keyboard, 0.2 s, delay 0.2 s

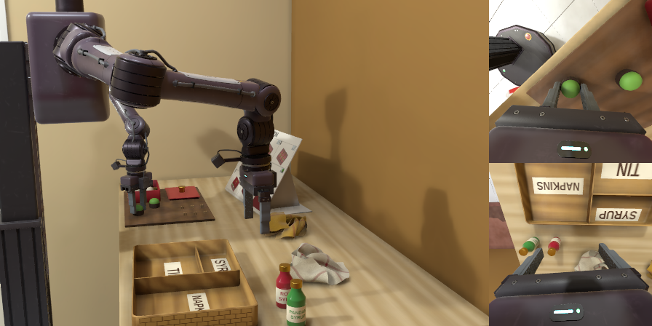R 22 386 1236, 0 100 0, -28 0 96, 110. L -372 537 1873, 1 100 0, 54 0 84, 39. Base. Camera 573, 0 20 98, 100 1 0

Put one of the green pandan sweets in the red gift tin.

L> a1 r27 w6 x2
